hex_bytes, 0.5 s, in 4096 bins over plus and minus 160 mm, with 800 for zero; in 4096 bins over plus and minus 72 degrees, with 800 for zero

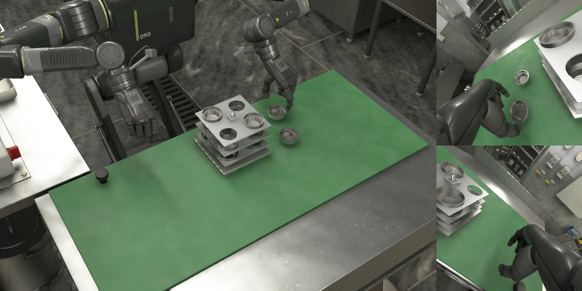R -181 943 956, 0 100 0, 60 0 -80, 29, tips 15 16 124, 15 75 125, 6 44 74, -10 41 66, -21 39 59. L 184 1003 1160, 0 100 0, -73 0 68, 44, tips 15 -6 124, 15 -87 125, 6 -43 74, -10 -40 66, -21 -39 60. Base. Camera 1079, 1 72 70, 100 -1 0

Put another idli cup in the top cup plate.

2E56D99F68048037B1B4580080D8008008128008008008008008008008008008008088067FA8008008008B0800800800800800800800800800800800800800800800800800800
